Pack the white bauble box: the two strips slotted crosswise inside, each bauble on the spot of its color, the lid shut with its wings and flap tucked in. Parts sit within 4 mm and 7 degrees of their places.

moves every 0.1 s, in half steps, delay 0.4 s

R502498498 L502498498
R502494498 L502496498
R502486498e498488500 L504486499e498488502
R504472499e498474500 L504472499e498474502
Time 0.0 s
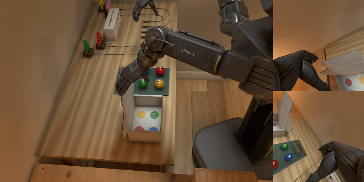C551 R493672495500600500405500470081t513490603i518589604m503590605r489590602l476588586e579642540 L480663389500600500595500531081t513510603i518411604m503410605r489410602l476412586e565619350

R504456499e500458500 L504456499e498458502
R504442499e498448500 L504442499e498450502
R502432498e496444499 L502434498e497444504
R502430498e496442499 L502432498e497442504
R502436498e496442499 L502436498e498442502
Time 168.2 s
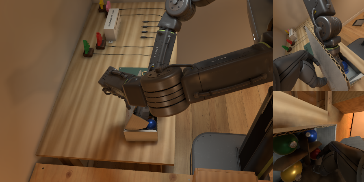C551 R474729398433572516513532406010t513523604i513555605m505536562r492534555l482533550e527637458 L473698395509596474495474404026t512487604i512435605m505463562r492466556l482467550e506608338

R522492503
R526488500498500500500
R527488496492502497500
R523490491485506492500
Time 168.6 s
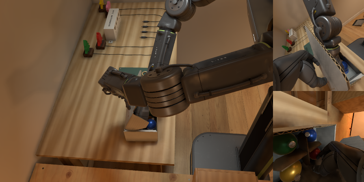C551 R474728398433572516513532406010t513523604i513555605m505536562r492534555l482533550e527637459 L473698395509596474495474404026t512487604i512435605m505463562r492466556l482467550e506608338

R516494488476508487500
R510496483470510484500
R506498485470510484500
R506498489476508487500
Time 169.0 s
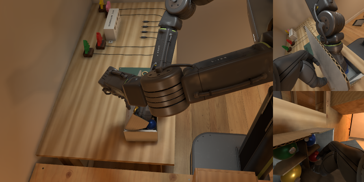C551 R478727397434574514512529405010t513523604i513555605m505536562r492534555l482533550e528637462 L473698395509596474495474404026t512487604i512435605m505463562r492466556l482467550e506608338

R505498493485506492500
hold
hold
R502498500
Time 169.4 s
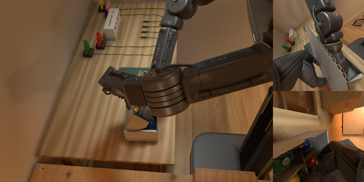C551 R479727394441581505509513401010t513523604i513555605m505536562r492534555l482533550e529639464 L473698395509596474495474404026t512487604i512435605m505463562r492466556l482467550e506608338

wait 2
R505498505503504504500
R507498509509510509500
R508496515516518514500
R507492519521526521500
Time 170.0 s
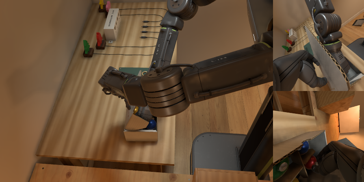C551 R479727394443582504508510401010t513523604i513555605m505536562r492534555l482533550e530640465 L473698395509596474495474404026t512487604i512435605m505463562r492466556l482467550e506608338

R507492523523530525500
R507492525525534528500
R502494527523536527500
R499496524521538527500
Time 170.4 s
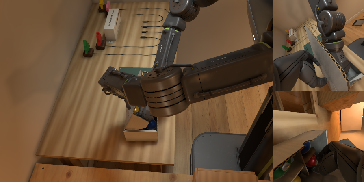C551 R480726396438576516497519402010t513523604i513555605m505536562r492534555l482533550e533644467 L473698395509596474495474404026t512487604i512435605m505463562r492466556l482467550e506608338

R495500525519540525500
R493502525517540524500
R493502525515540524500
R491504525513538524500
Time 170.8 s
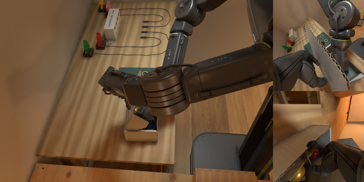C551 R480725401433565535478528407010t513523604i513555605m505536562r492534555l482533550e539651465 L473698395509596474495474404026t512487604i512435605m505463562r492466556l482467550e506608338

R487504524511532520500
R483506524508524513500
R479506521505514509500
R477508521
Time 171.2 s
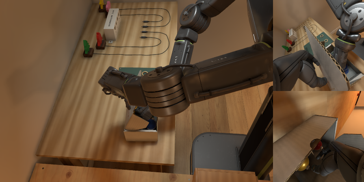C551 R478726406436552557452531418010t513523604i513555605m505536562r492534555l482533550e543655459 L473698395509596474495474404026t512487604i512435605m505463562r492466556l482467550e506608338

R479508519
R483508520
R489508519
R494508517
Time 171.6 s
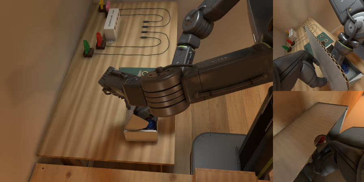C551 R475727409439547564444531423010t513523604i513555605m505536562r492534555l482533550e544656454 L473698395509596474495474404026t512487604i512434605m505463562r492466556l482467550e506608338

R498506516
R502504512
R507502509
R507500505
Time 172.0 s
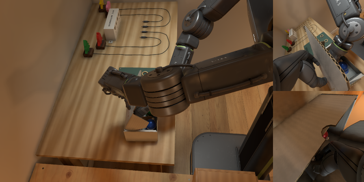C551 R473728412439547564444531423010t513523604i513555605m505536562r492534555l482533550e544656454 L473698395509596474495474404026t512487604i512434605m505463562r492466556l482467550e506608338

R510498503
R510498503
R510496503
R510496503
